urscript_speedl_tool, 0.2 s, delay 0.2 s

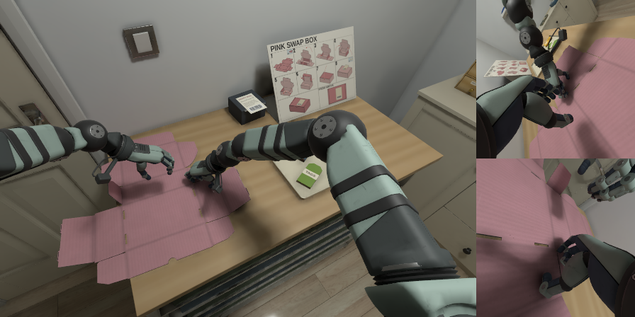R -117 635 439, 0 100 0, -94 0 35, 32, tips 12 9 91, 13 70 91, 5 37 62, -8 34 55. L -223 525 401, 2 100 4, -94 3 -35, 45, tips 13 -11 105, 17 -68 105, 3 -68 105, -10 -69 102. Base. Head -14 49. Camera 636, 0 75 66, 100 0 0

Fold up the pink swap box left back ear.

speedl(in_tool([-0.007, -0.001, -0.070, 0.00, 0.00, 0.00]), a=5) # right
rq_move(147) # right
set_thumb([0.000, 0.000, 0.000]) # right
set_index([0.000, 0.000, 0.000]) # right
set_middle([0.000, 0.000, 0.000]) # right
set_ring([0.000, 0.000, 0.000]) # right
speedl(in_tool([-0.045, 0.216, -0.003, 0.06, -0.30, -0.17]), a=5) # left
rq_move(113) # left
set_thumb([0.000, 0.000, 0.000]) # left
set_index([0.000, 0.000, 0.000]) # left
set_middle([0.000, 0.000, 0.000]) # left
set_ring([0.000, 0.000, 0.000]) # left
set_base([0.000, 0.000, 0.00])
set_head([0.00, 0.00])
